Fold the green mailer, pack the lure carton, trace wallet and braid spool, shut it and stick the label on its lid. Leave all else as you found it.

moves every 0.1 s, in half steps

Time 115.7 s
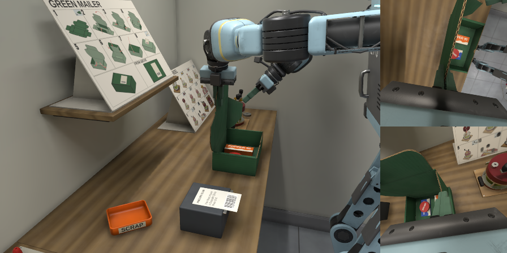C522 R552585526431572512527510596000e632536583 L523577489504599513595500469002e552515411

hold
hold
hold
L500500500500500500500
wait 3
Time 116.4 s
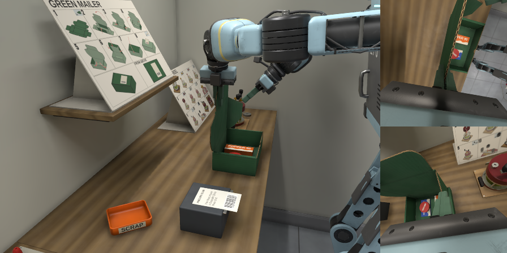C522 R552585526431572512527510596000e632536583 L523577489504599513595500470002e552515411

R505494497507486496510 L500500500500500500514
R508488494516470490512 L500502500500500500520
R511486493519460485500
R509484492522456484500 L497500497
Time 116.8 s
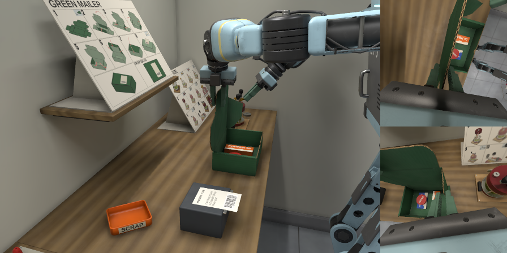C522 R553583525434575507509500600012e632531585 L523577489504599513595500470022e552515411

R503476490520454483500 L489492476
R498468487516452482506e485444508 L481486452
R491456481513452477500e475434501 L474484434
R485444474514450475506 L474488429501500498495
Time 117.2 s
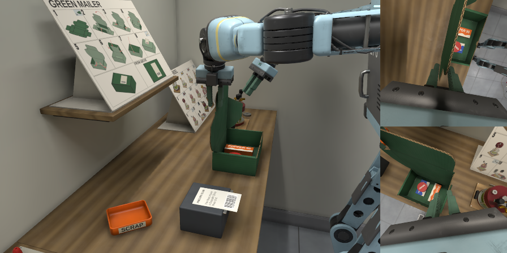C522 R552574522447584494469488594024e629520586 L519575478504599513595500470022e551514403

R478434470513446472500 L478490447506490500500
R476438470514446469500 L487500467510476501493
R473440473514444469500 L491504481518460501500
R469450478513442471512 L490504484527446502500e505510428
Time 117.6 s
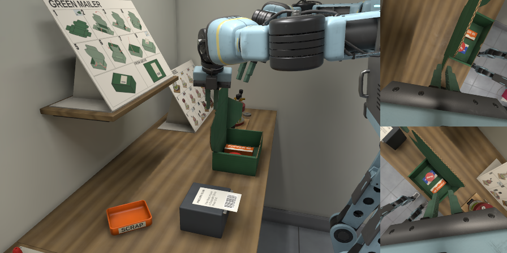C522 R547561516471595486432490573031e618507579 L516574471499597524600503491011e551515391

R462472493512442474500 L492506485532434504500e511512422
R454492507511440476496 L492504485534430504500
R440510519510444480500 L494504486532434504500
R437532522507454485492 L494506486530440503497
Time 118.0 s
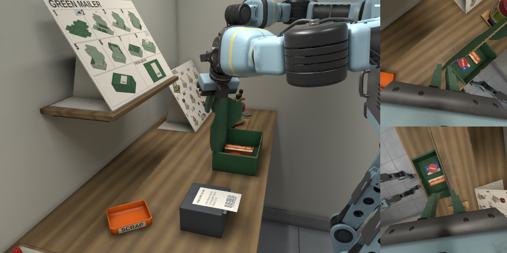C522 R538560517491599485409498542032e607505567 L515575468481590540594504535011e554518375

R455556518504472493500 L490506484532438504500
R483572509502490499496 L489506480532434504494
R497570503 L492508479533432502500
R499556502501500502487 L493506481533432502500
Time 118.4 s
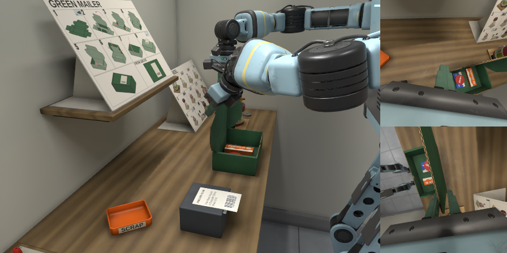C522 R532574519497599486405501530013e602512561 L513577464455577545563491578000e558525366

R499534502 L491510483529440502500
R498516501501502502494 L490512486524452503500
R498504501 L488516498515472505500e506528506
R500504500500500500500e499494502 L488522511506488506500e499520516
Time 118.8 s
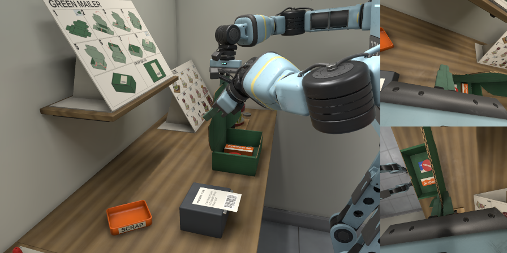C522 R532577519495599487405500531002e602514561 L511579462440569541538480590000e561533365

L482532526500494508500e494524532
L478540537498496508500e494528546
L478538537498498506500e495524544
L487526529498498506500
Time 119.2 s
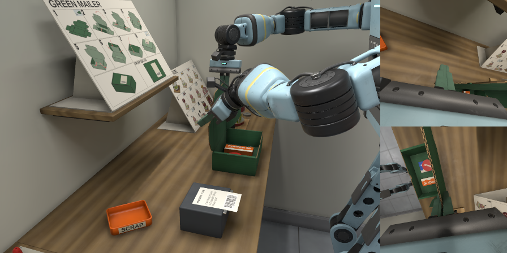C522 R532577519496599487405500531002e602513560 L507587469436566538537483591000e560538373

L509516511
L533508495497498503500
L552508487494498505500
L566514489494496506500
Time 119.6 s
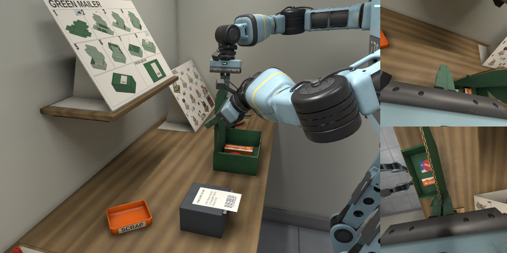C522 R532577519496599487404500529002e602513561 L514588468433565535536487592000e561541374

L571522501494496513500e514530509
L569522519498496520500e513538525
L558514543502496520500
L546510560504498516500
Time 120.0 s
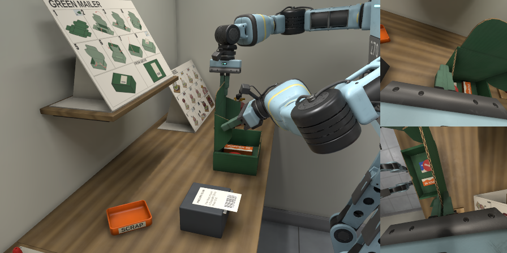C522 R532577519496599487404500529002e602513560 L527592474424556533534492594000e564549378

R499506502 L524504570501500511500
L511504572501502504500e501514571
L486502560e495500557
L466500544e494492540
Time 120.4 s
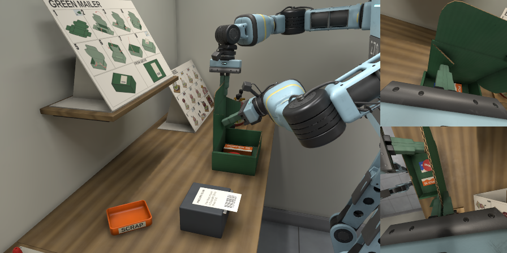C522 R532577520495599487405500530002e602513561 L527593487422553533534493594000e564553392

L470498522500500500500e495494522
L493498504e497498503
L518498482501500498500e500500481
L538494464497500495520
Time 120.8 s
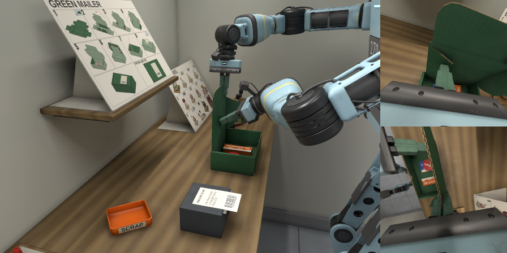C522 R531577520495599487405500531002e602513561 L527592486423554533534492594000e564552393

L556494446491496495500
L561500437485494495536
L535504440486494498500e502498467
L504506451
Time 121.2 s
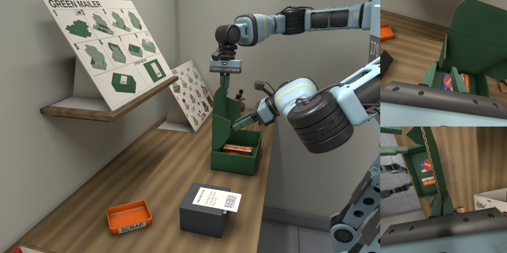C522 R532577520495599487405500531002e602513561 L537591476423558526532499595036e565553386

L492506470496498499500
hold
L498500499
hold
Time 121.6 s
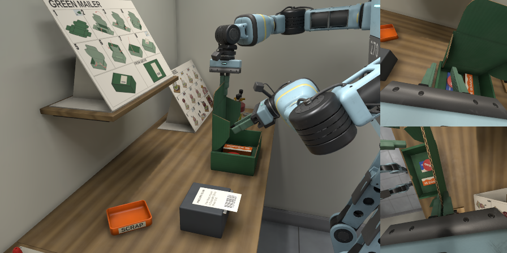C522 R532577520495599487405500531002e602513561 L536592472423559525531500595036e565552383

hold
hold
L484510505500500500495
L469522512500500500490
L460528515
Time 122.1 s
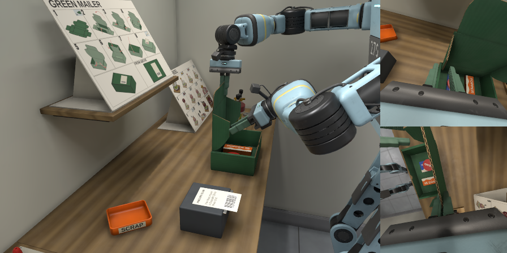C522 R532577520495599487405500531002e602513561 L533594473423559525531500595026e565552384

L457528516502502501500
L463524512e497496510
L474518509
L486508506
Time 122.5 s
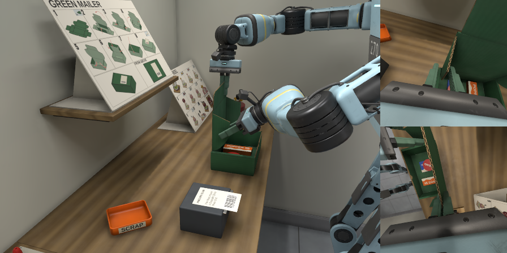C522 R532577520495599487405500531002e602513561 L525599476423558526532500595026e564552386

hold
hold
L501500498500500500474
hold
